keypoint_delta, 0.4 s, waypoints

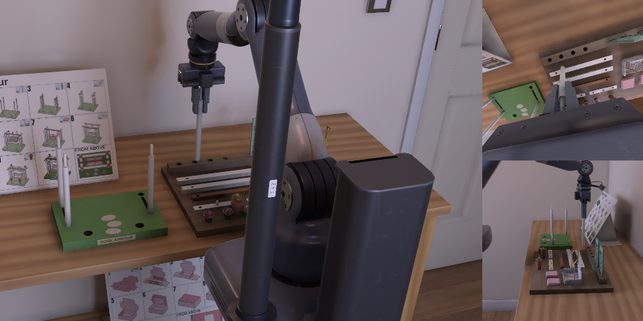R -47 796 1687, 0 100 0, 93 0 37, 13. Base. Camera 1021, 4 49 87, 100 -8 0

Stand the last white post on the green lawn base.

R385521400502499499494499496 B500500500
